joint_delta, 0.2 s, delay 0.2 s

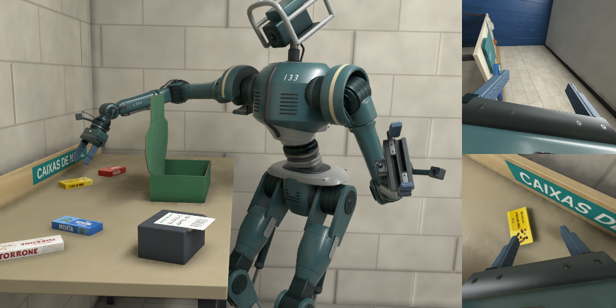R joints 37 86 -50 80 -86 42 -7, 486 -596 80, 57 -1 -82, -4 -100 -2, 80. L joints -22 14 41 125 -34 0 -42, 379 521 246, 84 38 39, -26 -36 90, 110. Torso joints 348. Base. Camera 1193 842 388, -71 -68 -18, -70 72 2

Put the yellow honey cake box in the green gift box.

R502494499549438493570500 B500500500
